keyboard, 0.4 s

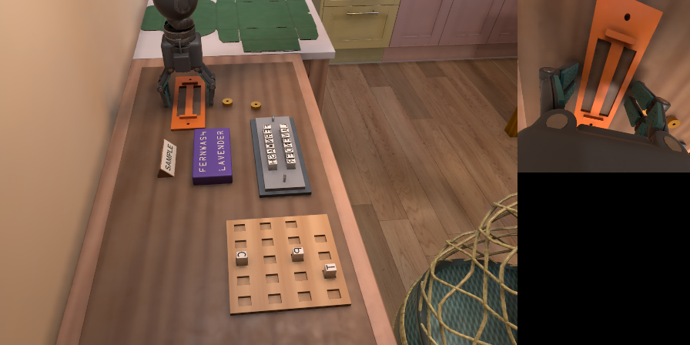R -159 532 794, 0 100 1, 100 0 10, 88. Camera 555, 1 70 71, 100 -1 0

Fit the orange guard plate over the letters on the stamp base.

> x23
